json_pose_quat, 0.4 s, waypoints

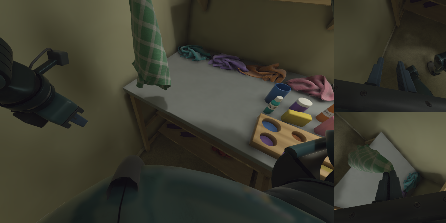R 523 -68 1251, 46 9 -89, 88 13 46, 2. L 366 165 959, 34 -1 -94, -61 -76 -21, 28. Base. Head -14 48. Camera 105 -19 1225, 64 -16 -75, -24 -97 0
{"right": {"position": [0.523, -0.068, 1.251], "rotation": [0.149, 0.634, 0.735, 0.187], "gripper": 0.002}, "left": {"position": [0.366, 0.165, 0.959], "rotation": [0.056, -0.924, 0.341, -0.161], "gripper": 0.028}, "base": [0.000, 0.000, 0.000], "head": [-0.241, 0.846]}

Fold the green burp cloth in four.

{"right": {"position": [0.499, -0.077, 1.294], "rotation": [0.147, 0.677, 0.690, 0.209], "gripper": 0.003}, "left": {"position": [0.366, 0.164, 0.959]}}
